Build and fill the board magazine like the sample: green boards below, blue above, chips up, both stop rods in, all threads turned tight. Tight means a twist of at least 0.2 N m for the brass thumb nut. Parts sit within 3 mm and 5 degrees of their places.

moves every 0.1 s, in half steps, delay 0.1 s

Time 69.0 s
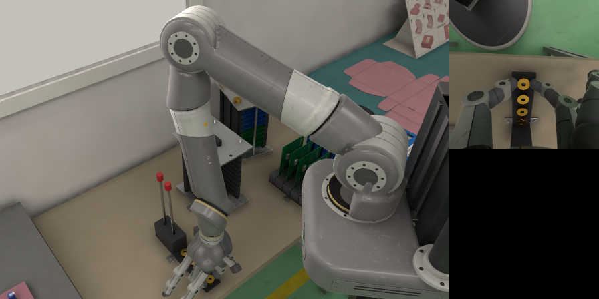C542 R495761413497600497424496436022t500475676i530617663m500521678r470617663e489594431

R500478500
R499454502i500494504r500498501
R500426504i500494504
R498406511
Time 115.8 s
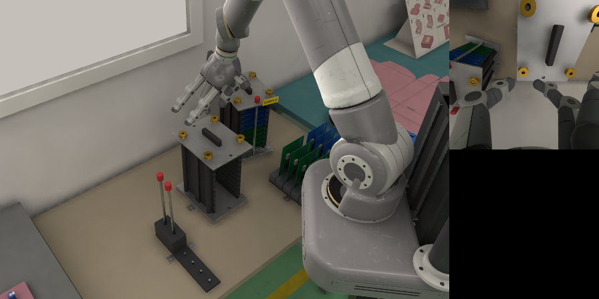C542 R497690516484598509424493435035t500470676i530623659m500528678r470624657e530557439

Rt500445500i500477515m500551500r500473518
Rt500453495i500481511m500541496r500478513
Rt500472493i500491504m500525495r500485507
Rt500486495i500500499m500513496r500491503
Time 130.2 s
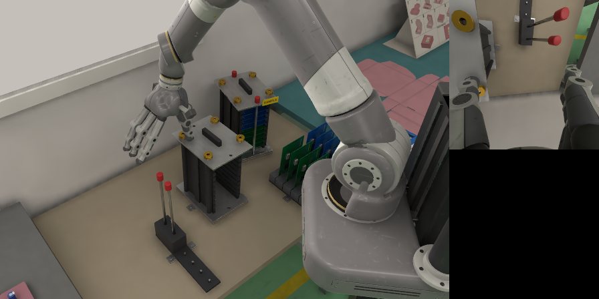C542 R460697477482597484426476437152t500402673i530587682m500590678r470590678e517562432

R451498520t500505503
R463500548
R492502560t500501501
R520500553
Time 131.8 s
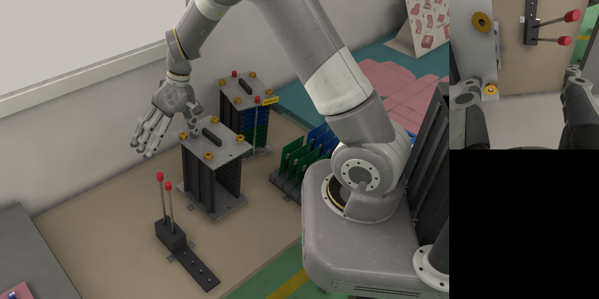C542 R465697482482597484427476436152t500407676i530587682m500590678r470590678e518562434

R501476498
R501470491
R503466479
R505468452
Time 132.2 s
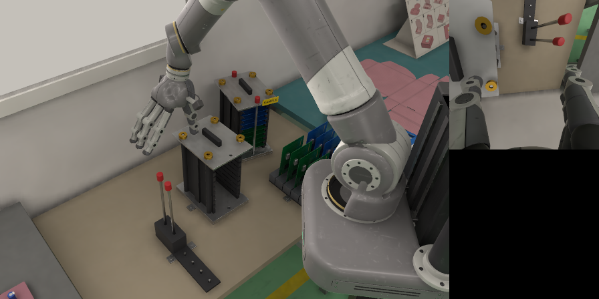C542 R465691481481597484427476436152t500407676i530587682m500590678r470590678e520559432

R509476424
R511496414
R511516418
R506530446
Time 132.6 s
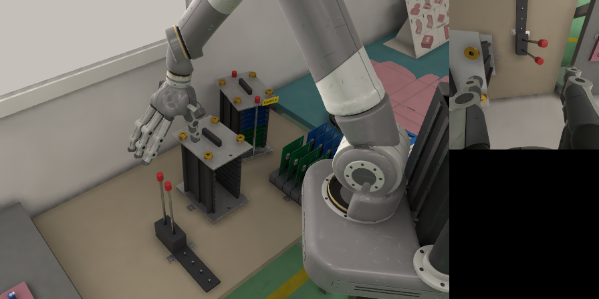C542 R467688465481597485427476436152t500407676i530587682m500590678r470590678e526552423

R503534471
R502532489
R501526498
R500514500
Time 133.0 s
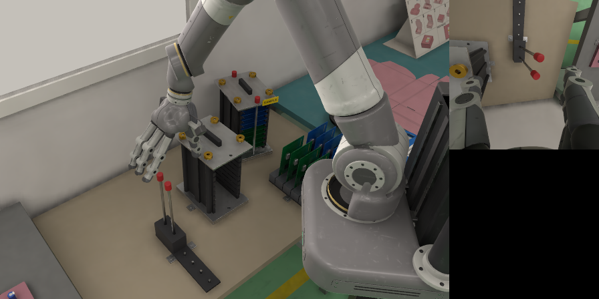C542 R468695459482597484427476437152t500407676i530587682m500590678r470590678e525553422

hold
hold
R520500521
R540500539e510498515
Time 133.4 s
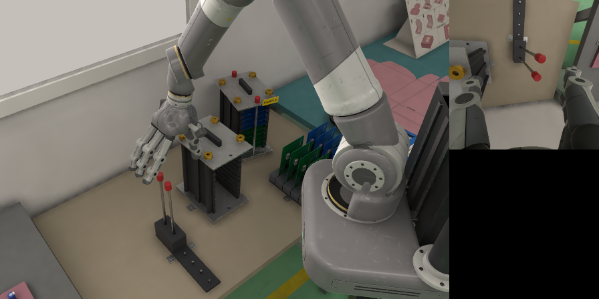C542 R468696459482597484427476436152t500407676i530587682m500590678r470590678e524554423

R552500530e516494509
R554500506
R546500476t500499500
R532500456t500499500
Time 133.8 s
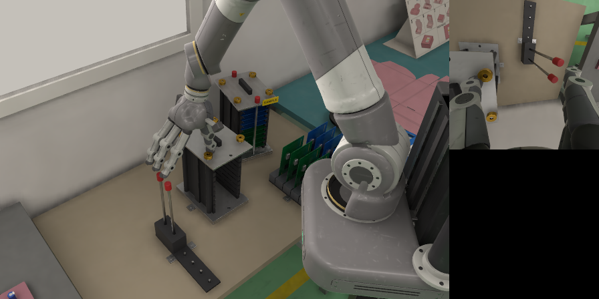C542 R479696464481597484427476436152t500407676i530587682m500590678r470590678e527552426

R504500449
R479500453t500502501
R459500471t500503501
R448500493t500505502
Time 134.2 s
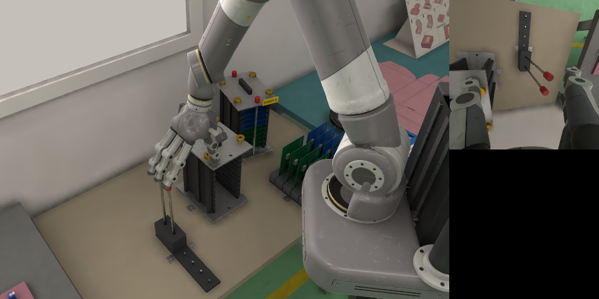C542 R479697454482597484426476437152t500404675i530587682m500590678r470590678e530550421

R453500521
R462500545
R491500555
R519498551
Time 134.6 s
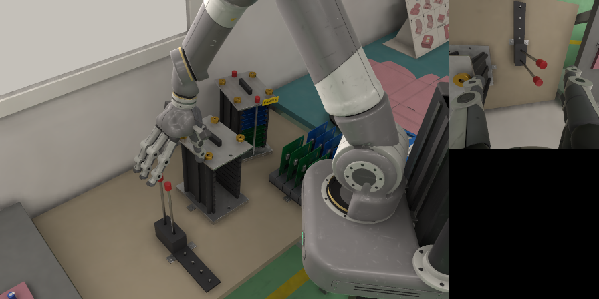C542 R470697459482597484426476437152t500412678i530587682m500590678r470590678e525553422

R542498531t500495498
R552500510t500492497
R549502480t500491496
R536500454t500494497
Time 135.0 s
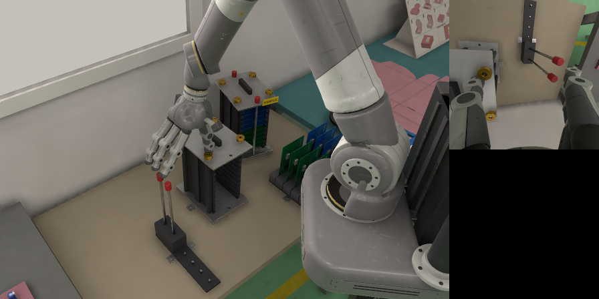C542 R478697465481597484428475436152t500408676i530587682m500590678r470590678e528552426

R506500446
R481500454
R461500475t500501501
R450500494t500504502e471512490
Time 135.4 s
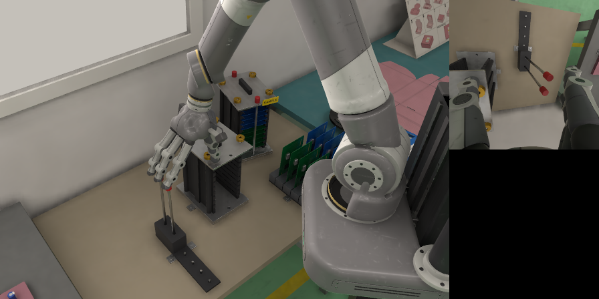C542 R479697454482597484426476437152t500402673i530587682m500590678r470590678e531550422

R451498520t500505503
R461500547t500505502
R487500562t500502501
R519500555
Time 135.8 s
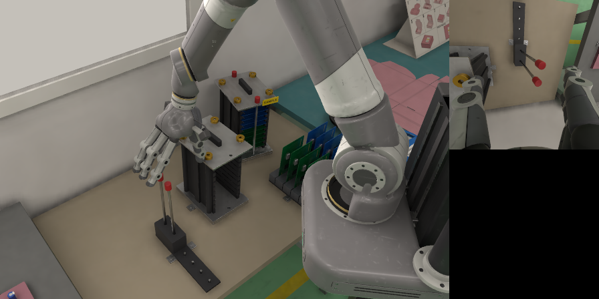C542 R470697459482597484425476438152t500411677i530587682m500590678r470590678e525553422

R544498532t500496498
R555500509t500493497
R552502482t500492496
R538500455t500494497
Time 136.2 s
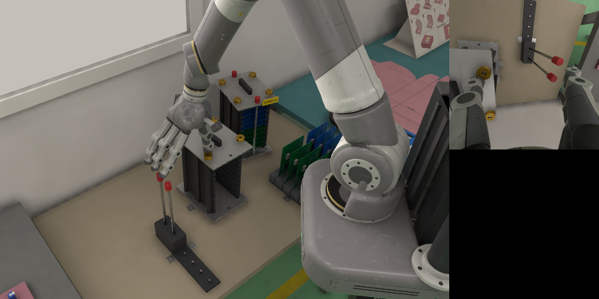C542 R478696465481597484428475435152t500408676i530587682m500590678r470590678e527552426

R508500447
R481500454
R460500474t500502501
R450500494t500503502
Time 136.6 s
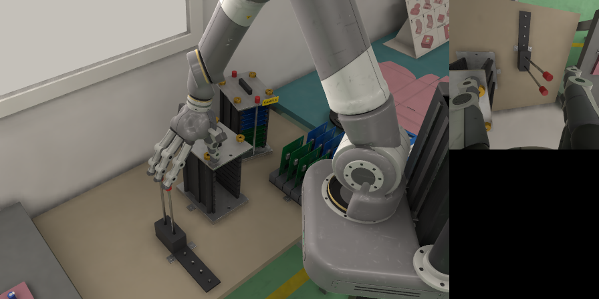C542 R479696454482597484426476437152t500402673i530587682m500590678r470590678e530550422

R453500521t500505502
R463500548t500504502
R491502559t500501500
R520500553
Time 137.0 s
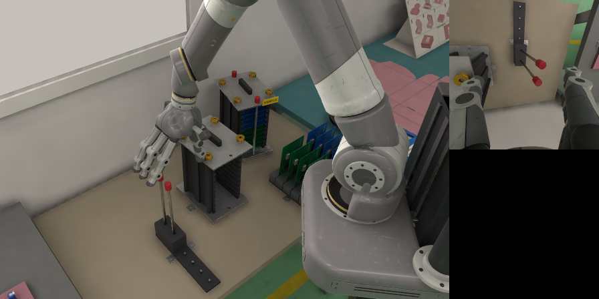C542 R470697459482597484426476438152t500410677i530587682m500590678r470590678e525553422

R544498532t500495498
R555500509t500493498
R551500481t500492497
R537500457t500495498e516484477
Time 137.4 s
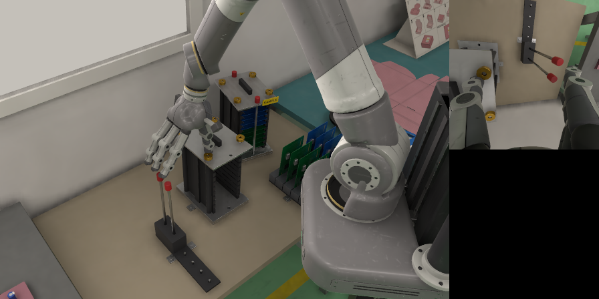C542 R478696464481597484428476435152t500407676i530587682m500590678r470590678e528552426

R509500449
R482502452t500501500
R462502473t500503501
R450500494t500505502
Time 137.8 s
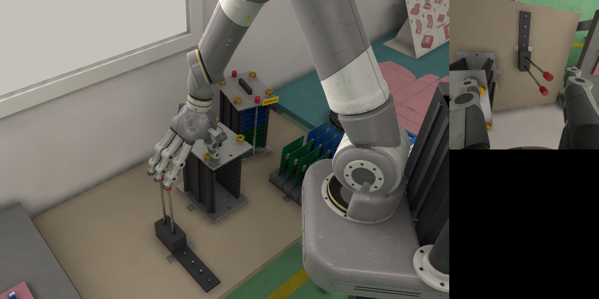C542 R479697454482597484426476437152t500403674i530587682m500590678r470590678e530550421

R453498521t500505503
R463498548t500505502
R491500559
R521500552
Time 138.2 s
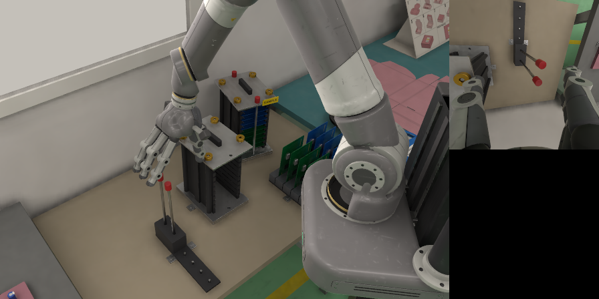C542 R470696459482597484426476438152t500411678i530587682m500590678r470590678e525553422

R542500531t500495498
R552500510t500492497
R552500482t500490496
R545500459t500493497
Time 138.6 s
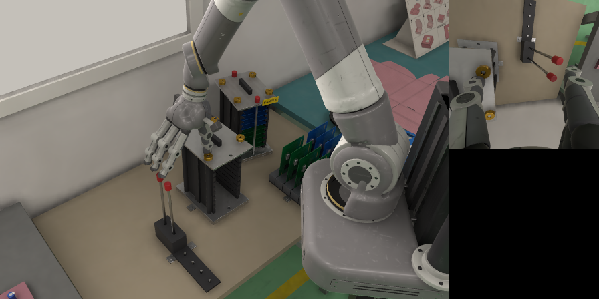C542 R478696465481597484428476435152t500409676i530587682m500590678r470590678e528552426

R529500466t500497499
R519502491t500500501
R511502504t500502501
Rt500504501
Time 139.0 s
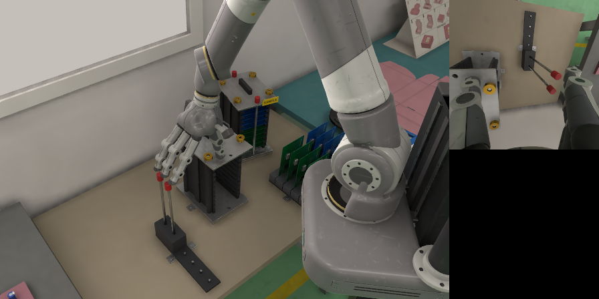C542 R484697459481597484427476436152t500403674i530587682m500590678r470590678e532550424

Rt500503501
Rt500501500
R502498501
R502486501
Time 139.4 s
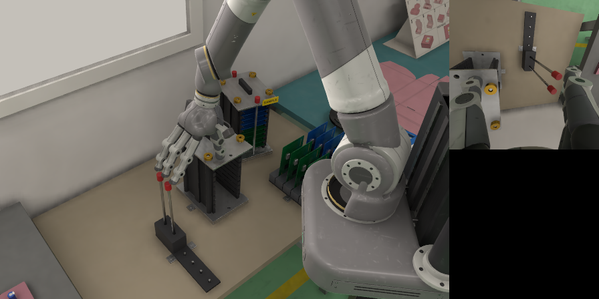C542 R484696459482597484427476437152t500407676i530587682m500590678r470590678e532550424

R502474501
R505466512
R510462531
R519472562
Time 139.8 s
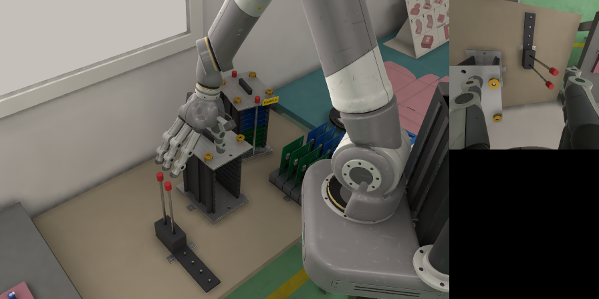C542 R485690461481597484427476436152t500407676i530587682m500590678r470590678e535548422

R528490583
R526518575e479522541
R516538551
R506540522
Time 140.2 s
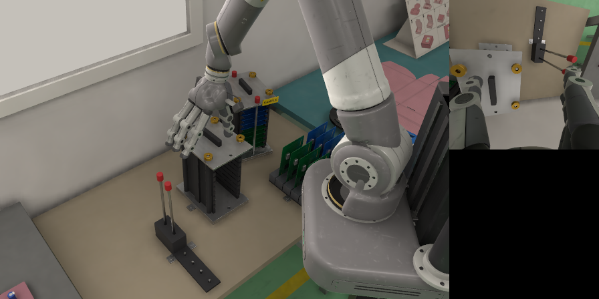C542 R490691477482597484427475437152t500407676i530587682m500590678r470590678e534550428

R502532504
R500518500
R500506500
hold
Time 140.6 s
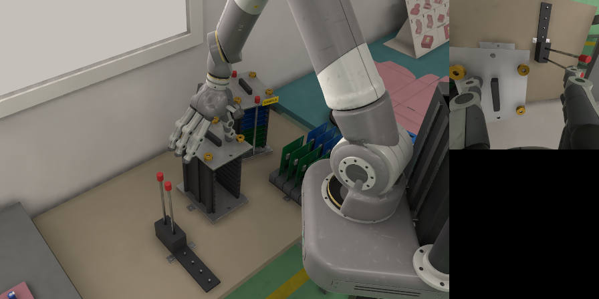C542 R491696479482597484427476437152t500407676i530587682m500590678r470590678e531553433

hold
R520498521
R541500538
R552500530
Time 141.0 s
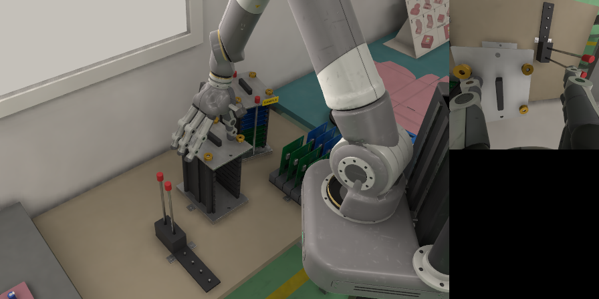C542 R493696481482597484427476436152t500407676i530587682m500590678r470590678e531553434

R553500505
R545500475
R530500457
R505500452
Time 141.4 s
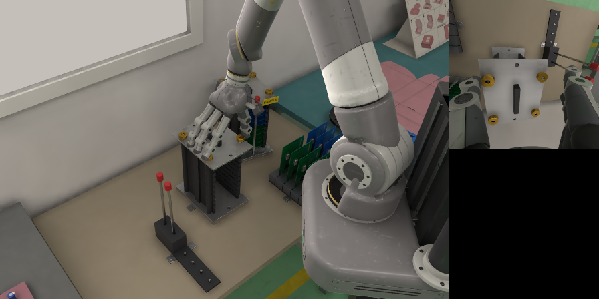C542 R504696481481597484427476436152t500406675i530587682m500590678r470590678e536552435

R479500453
R460500470t500503502
R448498493
R451498520t500505502
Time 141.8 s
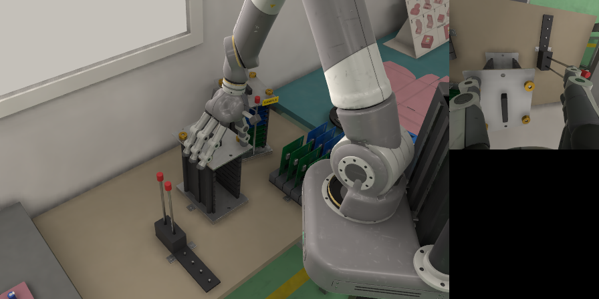C542 R499696473482597484426476438152t500405675i530587682m500590678r470590678e537550431

R462500545t500504502
R491502555e482516522
R517500550t500498499
R540498530t500494497
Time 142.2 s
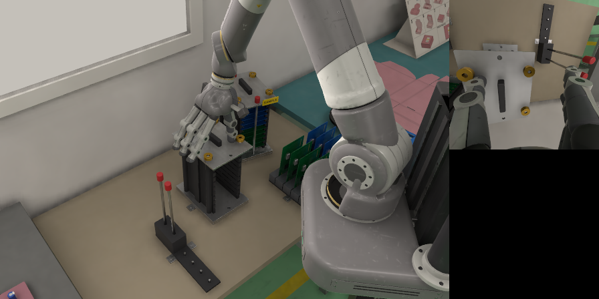C542 R494697481482597484426476437152t500414679i530587682m500590678r470590678e532553433

R553500508t500493496
R551500481t500490496
R536498454t500494497
R505498447t500497499
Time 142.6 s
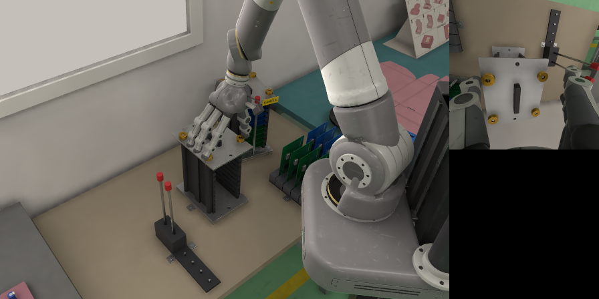C542 R504696481481597484427475436152t500405675i530587682m500590678r470590678e536552435

R481500454t500501500
R461502472t500503501
R450500494t500504502
R451498520t500505503
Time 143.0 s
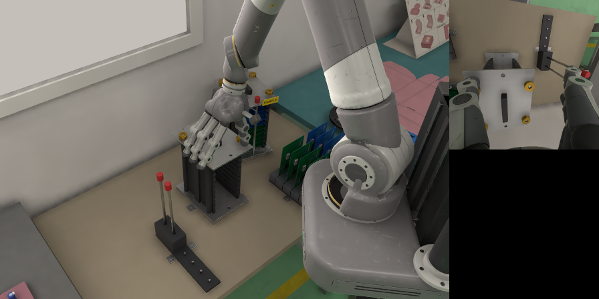C542 R499696473482597484426476438152t500404674i530587682m500590678r470590678e536550430

R463500548t500504502
R491502559
R521500552
R542498531t500495498
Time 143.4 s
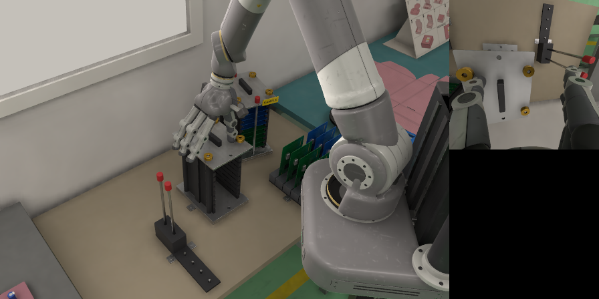C542 R494697481482597484426476437152t500413678i530587682m500590678r470590678e532553434

R553500508t500493497
R551500481t500492497
R538500455t500495498
R510500448
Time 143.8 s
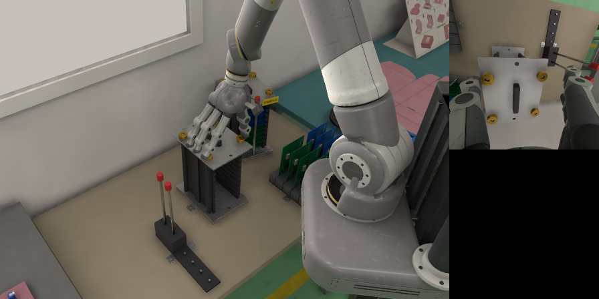C542 R503696481481597484428475436152t500404675i530587682m500590678r470590678e536552435

R481500454
R460500474t500502501e482500480
R450500494t500503501
R453500521t500505502
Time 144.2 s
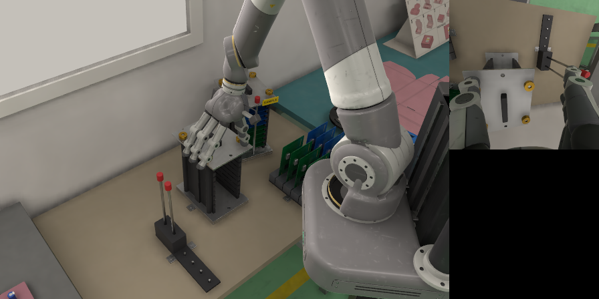C542 R499696473482597484426476438152t500403674i530587682m500590678r470590678e537550430

R465500549
R491502559t500501500
R520500553t500498499
R544498532
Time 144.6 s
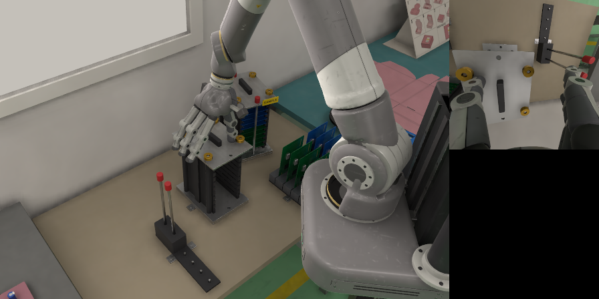C542 R494697481482597484426476437152t500412678i530587682m500590678r470590678e532553433

R555498509t500494498
R551500481t500493497
R537500457t500495498
R510500448
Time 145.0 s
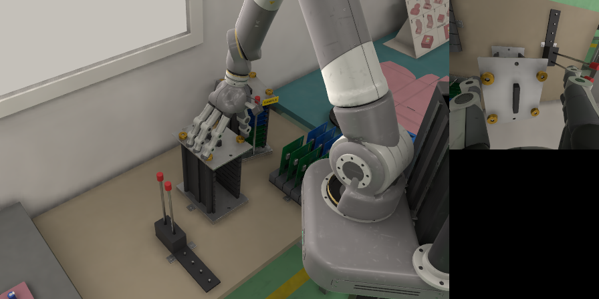C542 R503696481481597484428475436152t500405675i530587682m500590678r470590678e536552435

R482500452t500501501
R462500473t500503501
R451500497t500504502
R453500521t500505502
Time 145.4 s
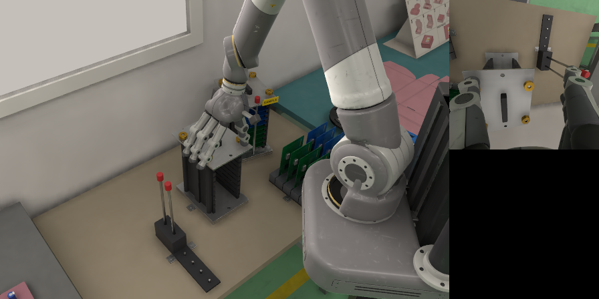C542 R499696473482597484426476438152t500404674i530587682m500590678r470590678e537550430

R463500548t500504502
R491502559
R521500552
R545498531t500496498e508502514
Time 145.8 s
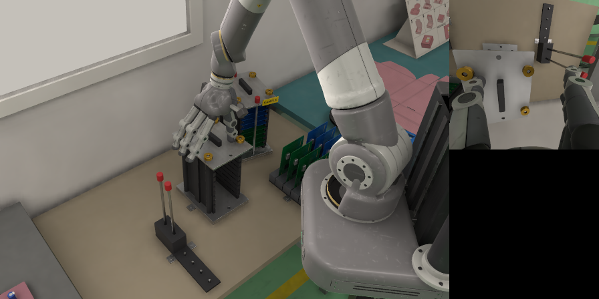C542 R494697481482597484426476437152t500412678i530587682m500590678r470590678e532553434

R555500509t500494497
R551502481t500492496
R542500460t500494498
R528498468
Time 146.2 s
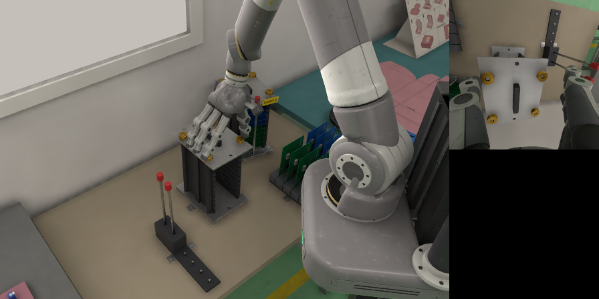C542 R503696481481597484428476436152t500405675i530587682m500590678r470590678e536552435

R520500489t500501501
R512502503t500504501
hold
hold
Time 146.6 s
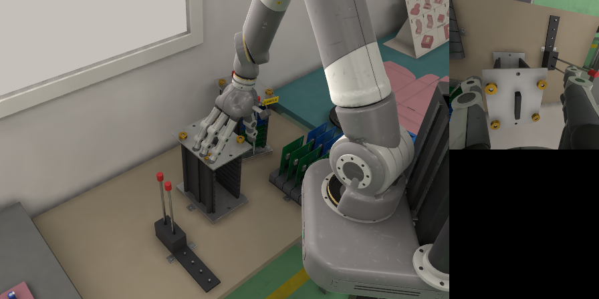C542 R507696479481597484427476436152t500407676i530587682m500590678r470590678e538550433

hold
R502486501t500504500i500499496m500496500r500495500
R501468498t500513500i500491496m500488500r500488500
R495456485503508499500i500491497m500488500r500488500
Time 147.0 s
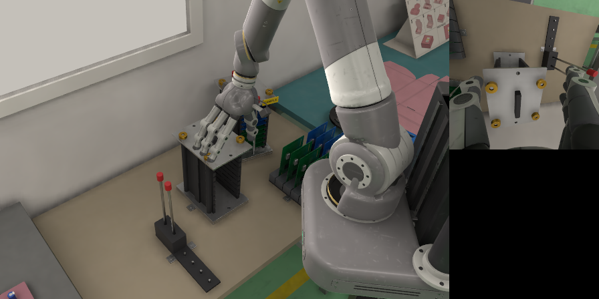C542 R507694479482597484427476437152t500410676i530585681m500587678r470586678e539550433

R485454470504516498500t500511500i500495498m500489500r500489500
R472456444504522493500t500507500i500491499m500489500r500489500
R461460420503528490500t500507500i500490500m500489500r500489500
R457470408504530493500t500506500i500490500m500489500r500489500
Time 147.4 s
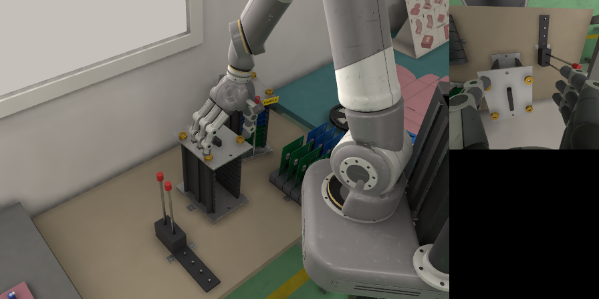C542 R503684470483598489418480447124t500423676i530573679m500571678r470571678e545544421

R458482406504530493500t500507500i500489500m500489500r500489500
R461490408502530492500t500507500i500489500m500489500r500489500
R458494409501530491500t500508500i500489500m500489500r500489500
R456494405501530491500t500509500i500489500m500488500r500488500
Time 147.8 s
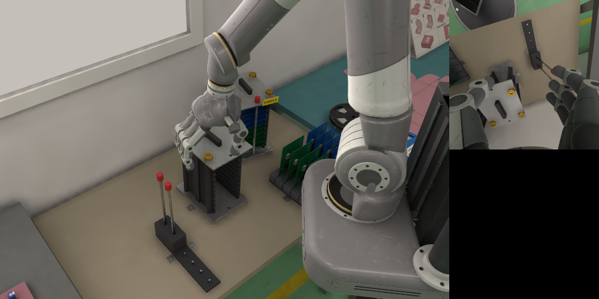C542 R494681449487599496407487466103t500431676i530560678m500558678r470557678e552540408

R455496399501532491500t500510500i500489500m500488500r500488500
R454500397501532491500t500510500i500489500m500488500r500488500
R451500393501534491500t500510500i500488500m500488500r500488500
R449500389500536493500t500510500i500488500m500488500r500488500
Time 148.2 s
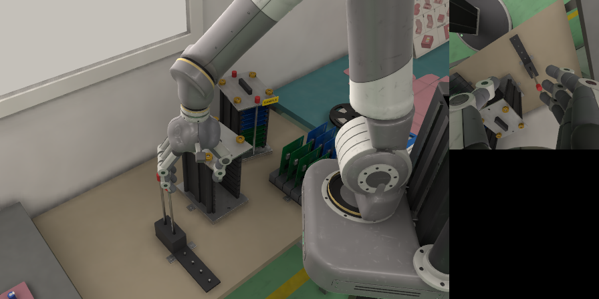C542 R484680427494600500401494489079t500441677i530547678m500544678r470543678e552539402

R451500393498532492500t500510500i500488500m500488500r500488500
R454500404497526494500t500511500i500487500m500487500r500487500
R464500426498518496500t500511500i500487500m500487500r500487500
R477500452t500512500i500487500m500487500r500487500
